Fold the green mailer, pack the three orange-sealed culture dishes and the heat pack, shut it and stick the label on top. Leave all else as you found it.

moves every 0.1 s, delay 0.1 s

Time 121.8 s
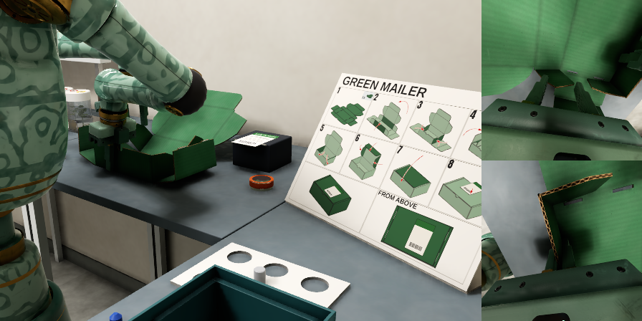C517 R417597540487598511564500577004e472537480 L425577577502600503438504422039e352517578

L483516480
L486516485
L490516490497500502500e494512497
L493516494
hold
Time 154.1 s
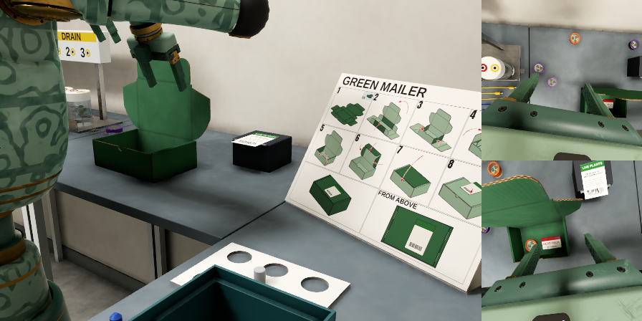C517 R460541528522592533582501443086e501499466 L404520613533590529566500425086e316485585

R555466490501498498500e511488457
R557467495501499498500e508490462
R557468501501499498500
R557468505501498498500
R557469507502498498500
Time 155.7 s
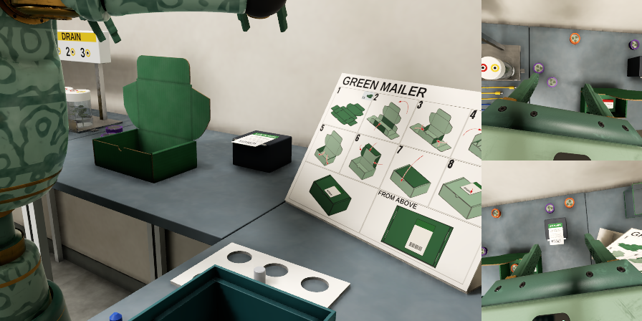C517 R515510529524589539586499449086e507490442 L404520613533590529566500425086e316485585

R500512500e502510500 L500512500e502516502
R500518501e503515500 L500518500e501522503
R500522501e503519500 L500522501e501524504
R500526500e504522499 L500527500e501527504
R500527499500500501500e504522499 L500527500e501527504
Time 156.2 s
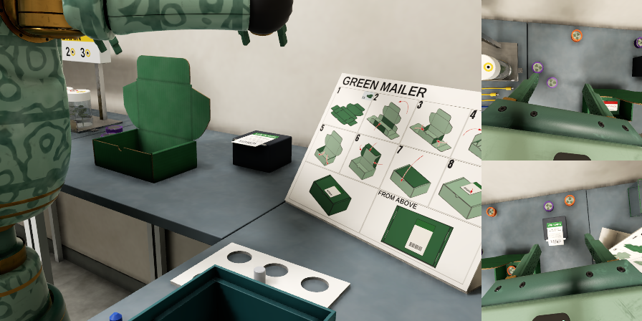C517 R515519529524589539586499449086e508497442 L404529614533590529566500425086e317494586

R500525499e504522500 L500525500e501526504
R500524500500500500500e504522501 L500524500499500500500e501525504
R500523500e504522501 L500522499e501524504
R500520500e504520501 L499520500e501523504
R500519499e504519501 L499520500e500522504
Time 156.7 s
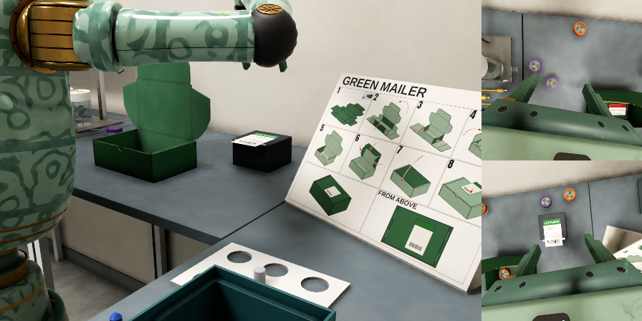C517 R515533529523589539586500449086e510509441 L404543614533590528566500425086e317508588

R500520499e504520501 L500520499e501522504
R499521500e504520501 L500521499e501522504
R500520500e504519501 L500520500e501521504
R500519499e504519501 L499519500e501520505
R499518499e504519501 L499519499e500521505
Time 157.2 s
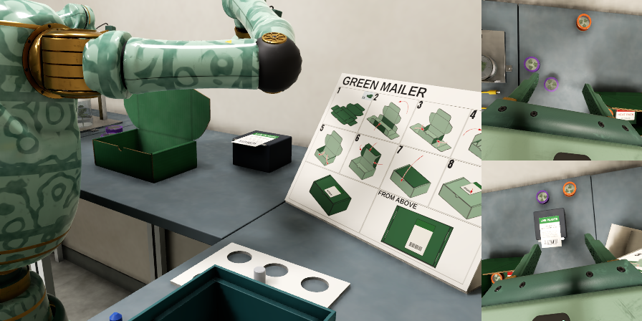C517 R515544529523589539586500449086e512520442 L404554614533590528566500425086e317520590

R499519499e504520501 L500520499e501522505
R500518499e504519501 L500518499e501521505
R500517499e504518501 L499516499e501521505
R499514499e504516501 L499513499e501519505
R499508499e503511501 L499508499501500500500e501514504
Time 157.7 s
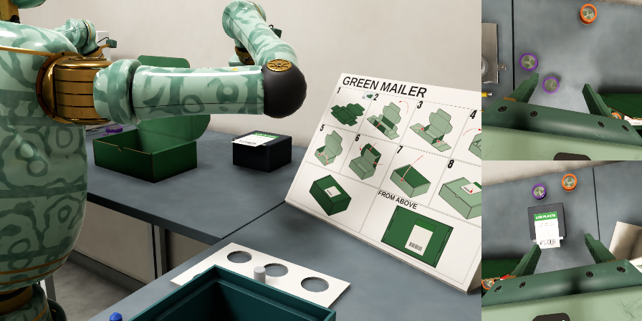C517 R515554529523589539586500449086e515530442 L404564614533590528566500425086e316532593

R499502499
hold
hold
hold
hold
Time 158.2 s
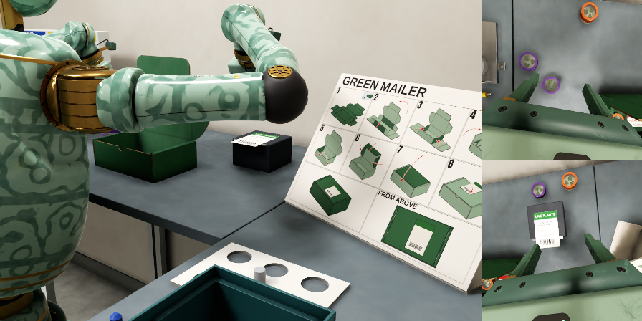C517 R515555529523589539586500449086e516533442 L404565614533590529566500425086e316535594

R510505509501500499494 L512505506501500499500
R521510519502499499500 L525510513502500498500
R531517529502498499500 L538517520503500497500
R538519535502498499500 L545519524503500496500
R540520537502498499500 L548520525504500495500
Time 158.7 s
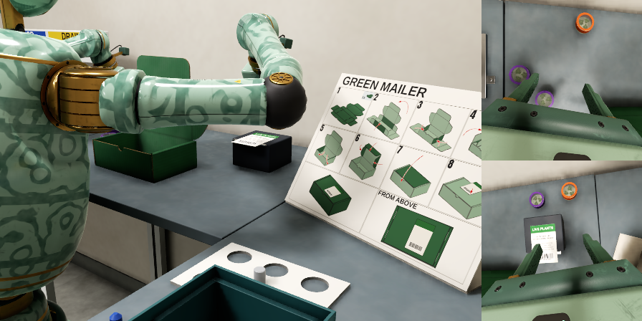C517 R525560538523588541587500450080e516536447 L416570620535588531566500425086e325538596

R540520537502498498500 L548520525504501495500
R539524536503498498500 L549520525505501495500
R538529534503498498500 L549519526505500495500
R534536530503498498500 L548519526505500495500
R528540526503498498500 L546519524504500495500
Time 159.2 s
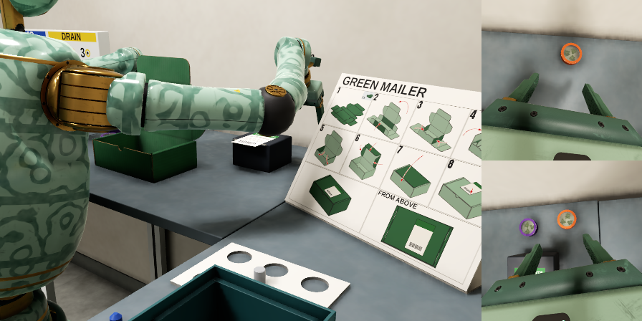C517 R546573557523587545589500454080e513544464 L442581634542583537566500425086e347547596

R521536520 L538515520504500496500
R515527514502499498500 L528510515503500497500
R508514507 L514504508
hold
hold
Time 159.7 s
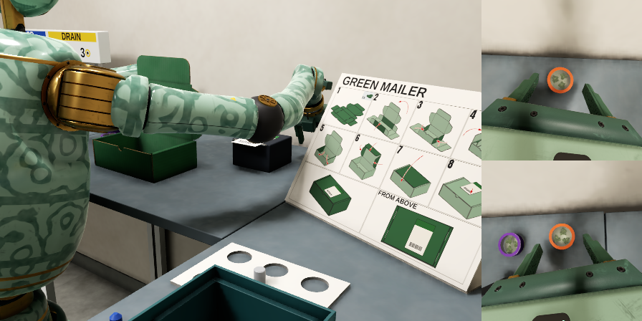C517 R555587565524585547590500456080e509550475 L457587642546580539566500424086e365550592

L500500500501500499500
L500500500
hold
hold
hold
hold
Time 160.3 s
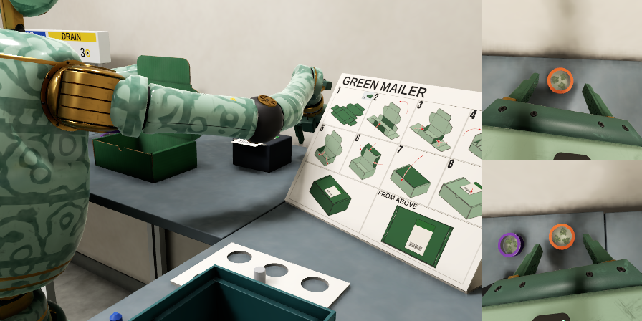C517 R554587565524585548590500456080e509550475 L457587642547579540565500424086e365550592

R499498499 L499499499
hold
hold
hold
L502507503
L505515505500499500500
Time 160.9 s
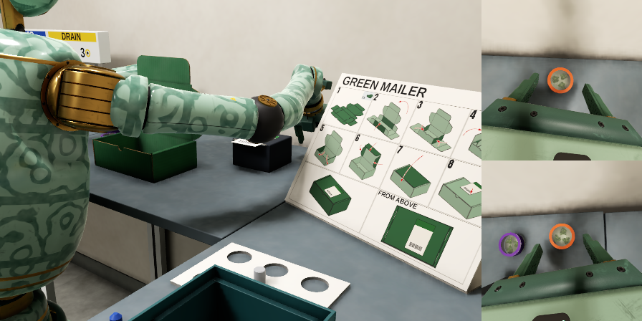C517 R554587565524585548590500456080e509550475 L457587642547579540566500424086e365550592

L506519505
L506517505
L503510503
hold
hold
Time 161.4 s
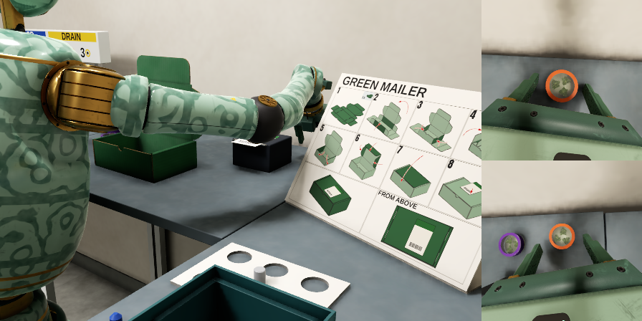C517 R554587565524585548590500456080e509550475 L460596645546579540566500425086e370553589

hold
L500499499501500500467
hold
L499499499500500500500
L499499500
L499497500
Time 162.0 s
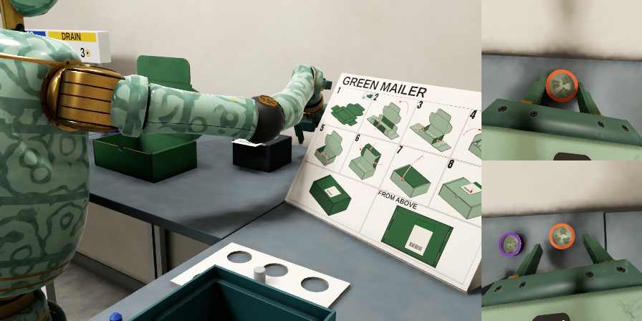C517 R554587565524585548590500456080e509550475 L459595644546579541566500425055e369553589

L498484498500500500497
L493471496498500501500e492484508
L475466494494499505500
L457468491489498510500
L447471489486498512500
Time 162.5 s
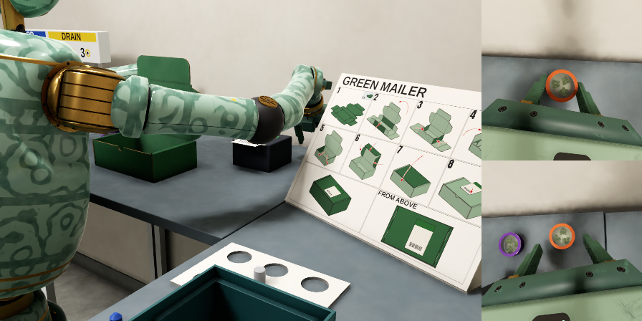C517 R554587565524585548590500456080e509550475 L455586643544582538567499425055e365548592

L444473485485498512500
L444477477487498511500
L446482469490498510500
L450488461493498508500
L455492455495498505500
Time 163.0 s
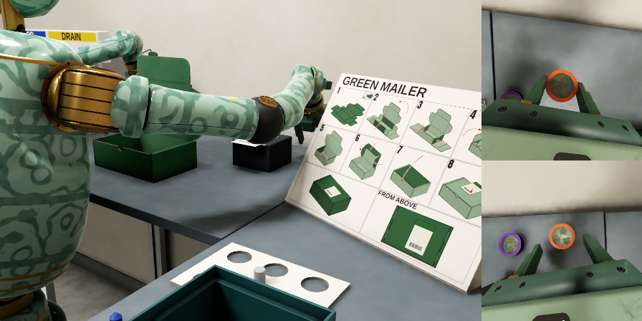C517 R554587565524585548590500456080e509550475 L427573633526595520570496429055e347539597

L457496451496498504500
L458496449496498504500
L458496448496498504500
L459496448497498503500
L463497447498498503500
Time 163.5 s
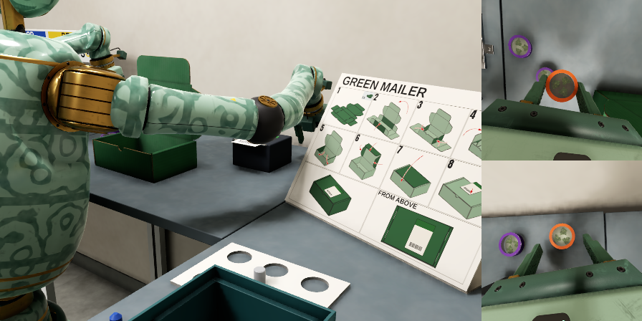C517 R554587565524585548590500456080e509550475 L404570607519597516573497431055e324534596

L471497444
L494498444500498501500
L519499448503497499500
L540500456505497497500
L551501463506498496500
